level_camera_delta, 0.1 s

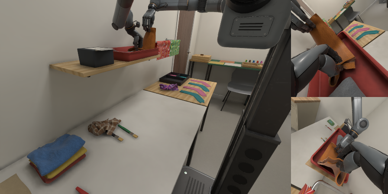R 29 -30 1077, 0 99 11, -53 9 -84, 0, tips 16 42 121, 25 59 125, 6 57 124, -13 52 121. L -53 100 953, -3 100 3, -53 1 -85, 2, tips 17 -40 122, 24 -58 124, 6 -59 124, -13 -54 121. Base. Camera 1317, 1 43 90, 100 -2 0

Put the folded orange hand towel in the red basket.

R497505495502500499500t506533481i498476489m500487495r500500500 L500502501499500501498t506466481i498522490m500514494r500502500 B500500500
